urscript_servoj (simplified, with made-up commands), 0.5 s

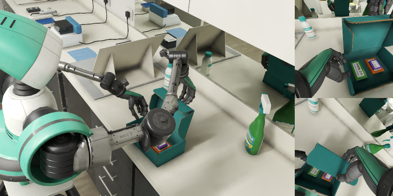R joints 84 8 -64 59 58 -94 42, 579 -12 223, -34 0 -94, 94 3 -34, 54, tips 15 7 124, 21 76 125, 4 77 125, -13 77 121, -28 73 109. L joints 57 61 -75 113 49 -41 82, 489 117 88, 1 -57 -82, -99 -12 7, 31, tips 16 -23 124, 21 -68 125, 4 -70 125, -12 -71 121, -27 -72 109. Torso joints 360. Base. Camera -128 -782 956, 48 66 -58, 83 -56 5
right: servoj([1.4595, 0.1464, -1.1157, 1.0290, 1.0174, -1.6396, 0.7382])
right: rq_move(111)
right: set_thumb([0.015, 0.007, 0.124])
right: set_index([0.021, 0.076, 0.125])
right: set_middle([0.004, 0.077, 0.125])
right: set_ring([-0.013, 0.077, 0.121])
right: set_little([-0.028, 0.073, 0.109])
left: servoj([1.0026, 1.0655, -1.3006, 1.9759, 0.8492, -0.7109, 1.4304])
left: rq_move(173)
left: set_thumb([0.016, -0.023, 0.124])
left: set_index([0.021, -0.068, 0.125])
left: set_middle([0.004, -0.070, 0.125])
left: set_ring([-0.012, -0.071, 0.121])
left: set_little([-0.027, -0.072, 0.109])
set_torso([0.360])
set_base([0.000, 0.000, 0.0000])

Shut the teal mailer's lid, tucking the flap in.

right: servoj([1.3666, 0.3009, -1.1165, 1.3561, 0.9823, -1.6624, 0.8476])
right: rq_move(150)
right: set_thumb([0.017, 0.028, 0.123])
right: set_index([0.020, 0.068, 0.124])
right: set_middle([0.004, 0.073, 0.124])
right: set_ring([-0.013, 0.075, 0.121])
right: set_little([-0.028, 0.074, 0.109])
left: servoj([0.9922, 1.0436, -1.3142, 1.9514, 0.8374, -0.7184, 1.4332])
left: rq_move(168)
left: set_thumb([0.010, -0.025, 0.124])
left: set_index([0.019, -0.076, 0.126])
left: set_middle([0.004, -0.069, 0.126])
